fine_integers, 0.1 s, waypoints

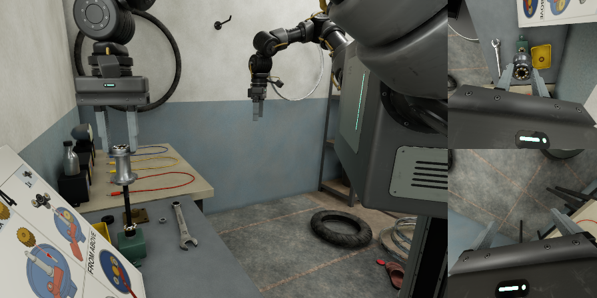R 396 -495 1008, 0 0 -100, 0 100 0, 110. L 540 178 1034, -1 0 -100, 91 42 -1, 36. Camera 231 547 1146, 28 -92 -26, -96 -29 1
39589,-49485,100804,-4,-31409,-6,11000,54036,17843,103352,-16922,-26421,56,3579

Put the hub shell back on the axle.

39575,-49484,100811,-133,-31412,-6,11000,53917,18067,102998,-16932,-26417,48,0
